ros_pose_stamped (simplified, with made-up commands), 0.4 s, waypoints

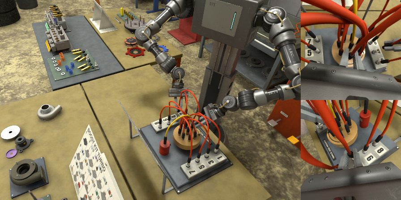R 513 34 956, 52 49 -70, 69 -73 1, 15. L 565 187 978, 51 -50 -70, -70 -71 0, 15. Base. Camera 1336 498 1876, -57 -47 -68, -65 76 2
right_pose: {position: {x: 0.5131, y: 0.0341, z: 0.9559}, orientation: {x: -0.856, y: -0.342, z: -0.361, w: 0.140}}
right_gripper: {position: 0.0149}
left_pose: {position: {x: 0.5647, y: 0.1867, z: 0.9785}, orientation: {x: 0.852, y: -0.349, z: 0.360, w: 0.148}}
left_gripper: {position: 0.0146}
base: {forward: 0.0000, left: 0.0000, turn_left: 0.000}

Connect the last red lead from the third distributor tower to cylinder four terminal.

right_pose: {position: {x: 0.5138, y: 0.0340, z: 0.9331}, orientation: {x: -0.858, y: -0.342, z: -0.357, w: 0.139}}
right_gripper: {position: 0.0003}
left_pose: {position: {x: 0.5673, y: 0.1854, z: 0.9566}, orientation: {x: 0.856, y: -0.352, z: 0.351, w: 0.141}}
left_gripper: {position: 0.0000}
base: {forward: 0.0001, left: 0.0000, turn_left: 0.000}
